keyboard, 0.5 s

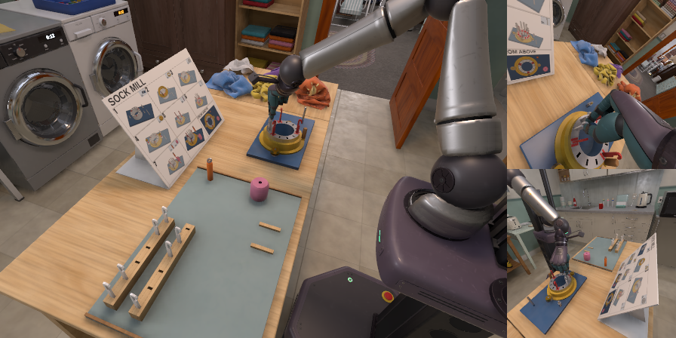R 97 492 825, -2 100 3, -10 -3 99, 0, tips 15 37 124, 17 51 125, 6 45 63, -10 43 56, -22 42 51. Base. Camera 624, 5 67 74, 100 -7 0

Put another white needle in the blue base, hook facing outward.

> f4
